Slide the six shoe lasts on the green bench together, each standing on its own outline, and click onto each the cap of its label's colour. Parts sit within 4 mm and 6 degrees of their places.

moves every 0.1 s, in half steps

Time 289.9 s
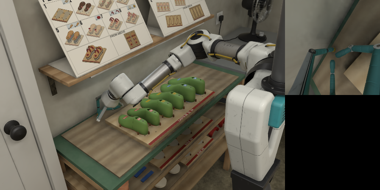C531 R437690523453576544557564449008t500500700i514508646m486508646e553605514

R441506416
R453506414
R466506408500498500500
R484506404e463506471
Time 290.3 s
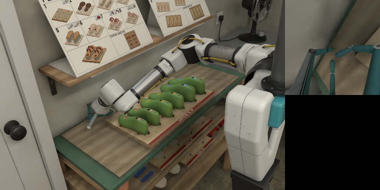C531 R428690509452576544557565449008t500500699i514508646m486508646e544606508

R495506399t500505499
R504506397
R510506397
R517506399
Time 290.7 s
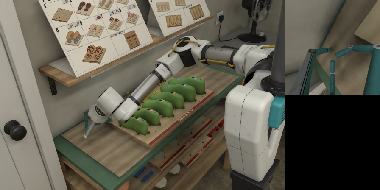C531 R427690494452576544557565449010t500498700i514508646m486508646e539607504

R525506403t500507498
R537506408t500508498
R549506416t500508497
R563506423
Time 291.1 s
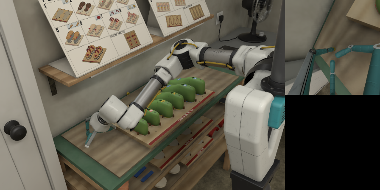C531 R432690480451576543556565449009t500501700i514508646m486508646e536608502

R570506428
R574506429e505506503
R575508431
R575508431t500504499
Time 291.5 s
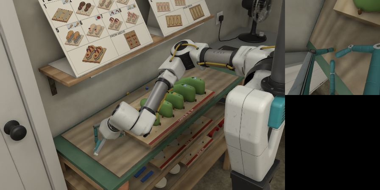C531 R443690469451576543556565449009t500502699i514508646m486508646e537609502

R575508431
R575506431t500504499
R575506431
R575506431
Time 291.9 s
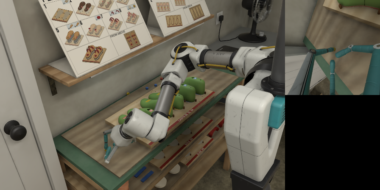C531 R454690459451576543556565449009t500501700i514508646m486508646e537612501

R574506432
R569506436
R561506442
R549506456t500504498
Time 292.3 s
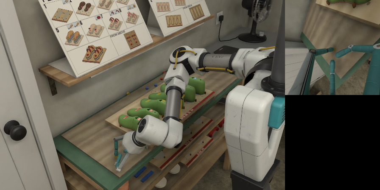C531 R465690449451576543556565449009t500500700i514508646m486508646e535615499

R535506467
R521506482
hold
R508504494
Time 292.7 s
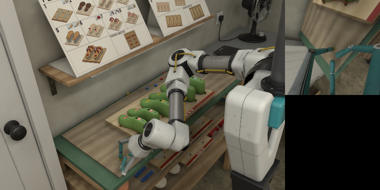C531 R469690445452576543557565449010t500498700i514508646m486508646e535617498

Rt500507498
hold
Rt500508498
hold
R503502497t500509497
R503500497
R503494497
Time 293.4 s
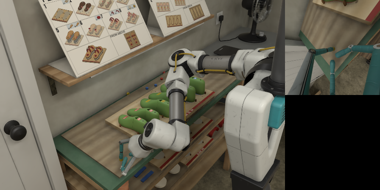C531 R470690445452576543557565449009t500499700i514508646m486508646e534617497

R503486503t500508497
R502474514
R500460534499500498500
R500448558t500496501
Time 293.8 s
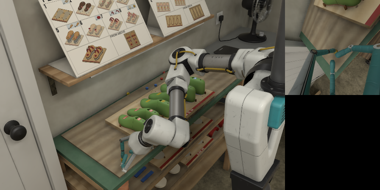C531 R470687447452577543557564449013t500507697i514508646m486508646e536615500

R499440585499500498500t500494502
R500438608497500497500t500494502
R499436619e592432574
R500436626e599432570
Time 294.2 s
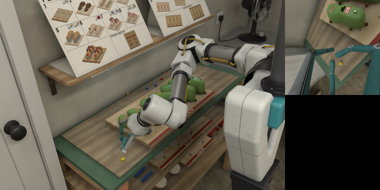C531 R470679460453578542558563448009t500501699i514508646m486508646e547605511

R500442626499500498500
R502456629
R505474632
R508492635501500502500
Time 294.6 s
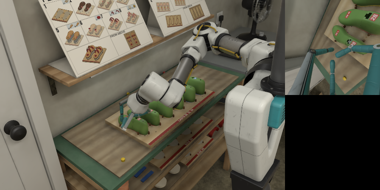C531 R470671481454579541559562448009t500501699i514508646m486508646e563597520

R510506636503500503500
R512516637504500505500
R512522637504500505500
R513524639505500503500
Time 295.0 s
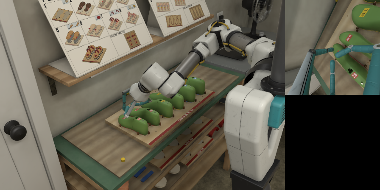C531 R471672506453577542557563448009t500501699i514508646m486508646e579597525

R513524639505500503500e580506513
R513524639504500505500e574504510
R513524639504500505500e563504506
R513524639
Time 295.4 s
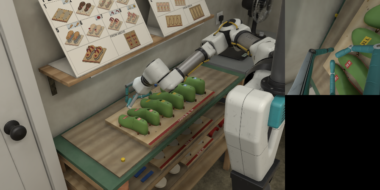C531 R473676529451576544556565449009t500501699i514508646m486508646e590598527

R512524637
R510524638
R511524630
R508524617
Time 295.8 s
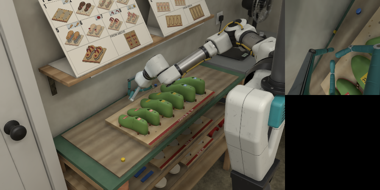C531 R474681551451575544556566450009t500501699i514508646m486508646e596599528

R506520590
R502516561
R501508536
hold
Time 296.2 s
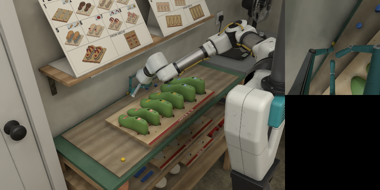C531 R475684564451575544556566450009t500501699i514508646m486508646e597600528

hold
R500498500
hold
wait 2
R497500503
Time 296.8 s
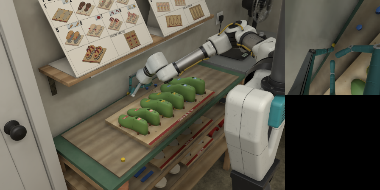C531 R474684565451575544556566450009t500501699i514508646m486508646e597600528

R494504508
R486510520
R479516528501500502500
R478520529
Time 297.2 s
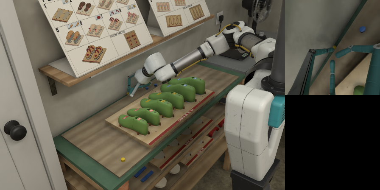C531 R473686568451575544556566450009t500501699i514508646m486508646e594601527

R482522526
R487522516
R492522506
R498518501
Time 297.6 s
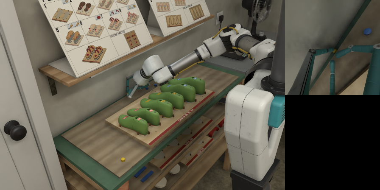C531 R470691571450574545555567450009t500500699i514508646m486508646e591603527

R500514497
R502506496
R503500495
R505494493
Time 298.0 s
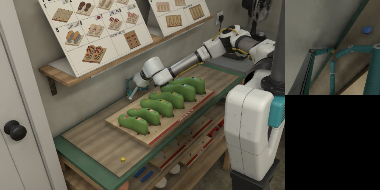C531 R470692571450574545555567450009t500500699i514508646m486508646e591605527

R506490492
R506488492
R508488491
R509488489
